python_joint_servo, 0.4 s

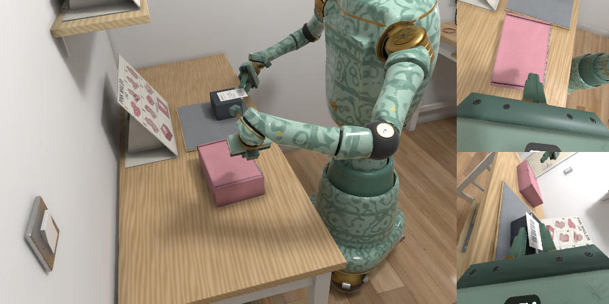R joints -11 53 -2 105 149 -51 -157, 422 -273 90, 52 83 -17, 30 1 95, 27. L joints 66 48 -50 82 131 -102 -31, 545 243 161, 1 -59 -81, -100 -2 0, 0. Torso joints 311. Base. Camera 724 1086 819, -12 -79 -60, -97 22 -9
right.servo_j([-0.192, 0.917, -0.030, 1.836, 2.601, -0.890, -2.745])
right.gripper.move(0.027)
left.servo_j([1.160, 0.840, -0.881, 1.435, 2.282, -1.776, -0.540])
left.gripper.move(0.000)
torso.move(0.311)
base.move(0.000, 0.000, 0.000)

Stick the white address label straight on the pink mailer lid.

right.servo_j([-0.193, 0.918, -0.029, 1.837, 2.603, -0.890, -2.745])
right.gripper.move(0.000)
left.servo_j([1.160, 0.840, -0.882, 1.436, 2.282, -1.777, -0.539])
